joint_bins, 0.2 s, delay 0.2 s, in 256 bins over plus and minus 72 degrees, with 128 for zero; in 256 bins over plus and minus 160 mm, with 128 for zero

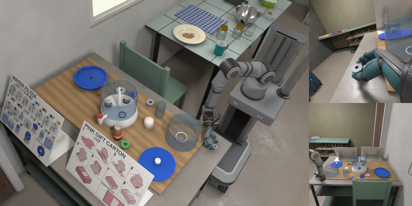R joints 34 65 2 113 110 65 -108, 449 -9 31, 19 86 -48, 98 -21 1, 26, tips 12 19 104, 19 58 105, 5 58 105. Torso joints 579. Base. Camera 1409 87 1317, -58 -32 -75, -59 80 11

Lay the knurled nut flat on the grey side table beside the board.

128 129 128 127 128 128 128 35 128 128 128 128 128 128 128 128 128 128 128 128 128
